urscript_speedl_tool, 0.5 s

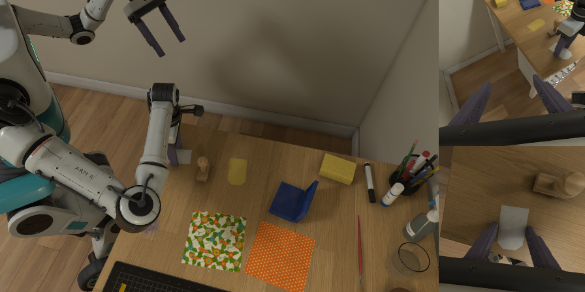R -143 834 594, 0 100 0, -7 0 -100, 58. L -161 640 890, 52 76 -39, -60 0 -80, 87. Camera 846, 0 80 60, 100 1 0

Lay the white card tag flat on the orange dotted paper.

speedl(in_tool([0.001, 0.000, -0.016, 0.00, 0.00, 0.00]), a=5) # right
rq_move(151) # right
speedl(in_tool([0.000, 0.000, 0.000, 0.00, 0.00, 0.00]), a=5) # left
rq_move(82) # left
